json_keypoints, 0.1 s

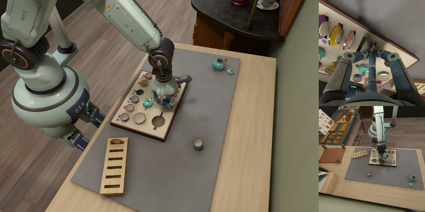R 465 92 62, 0 1 -100, -1 -100 -1, 1, tips 0 -10 146, 6 5 145, -6 5 145. Base. Camera 660 -344 682, -28 53 -80, 93 36 -8
{"arm": {"points": [465.3, 91.2, 182.1, 465.3, 103.1, 62.3, 465.0, 81.9, 62.0], "thumb": [0.0, -9.9, 146.3], "index": [6.2, 5.1, 145.0], "middle": [-6.1, 5.1, 144.8]}, "base": [0.0, 0.0, 0.000]}

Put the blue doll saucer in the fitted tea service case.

{"arm": {"points": [465.3, 91.3, 182.2, 465.2, 102.6, 62.3, 465.0, 82.6, 62.1], "thumb": [0.0, -8.9, 146.3], "index": [5.2, 5.1, 145.0], "middle": [-5.1, 5.1, 144.8]}}
